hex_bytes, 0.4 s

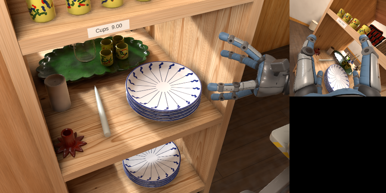R 159 384 501, -93 7 36, 36 11 93, 126, tips 0 -73 123, 72 0 123, 0 72 123, -72 0 123. Camera 745, 0 68 73, 100 0 0

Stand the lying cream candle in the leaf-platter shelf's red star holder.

64782C824800800800000800800800800800800800800800800800800
